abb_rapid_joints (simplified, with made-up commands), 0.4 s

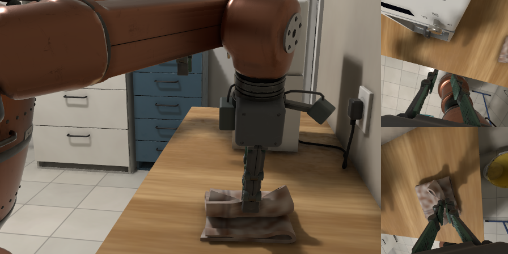R joints 96 57 -67 100 102 -80 60, 690 -97 785, -2 27 -96, 7 -96 -27, 7. L joints 109 92 -63 128 119 -99 65, 522 294 932, 0 0 -100, 0 -100 0, 40. Torso joints 167. Camera 687 -682 1064, -15 95 -28, 99 15 0
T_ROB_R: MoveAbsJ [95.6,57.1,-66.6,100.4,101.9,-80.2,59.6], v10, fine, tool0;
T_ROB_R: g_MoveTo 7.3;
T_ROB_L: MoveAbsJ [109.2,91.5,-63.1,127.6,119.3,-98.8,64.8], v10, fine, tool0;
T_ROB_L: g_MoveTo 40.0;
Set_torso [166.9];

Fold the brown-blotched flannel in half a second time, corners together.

T_ROB_R: MoveAbsJ [94.9,57.8,-66.6,101.0,101.3,-79.6,59.2], v20, fine, tool0;
T_ROB_R: g_MoveTo 0.5;
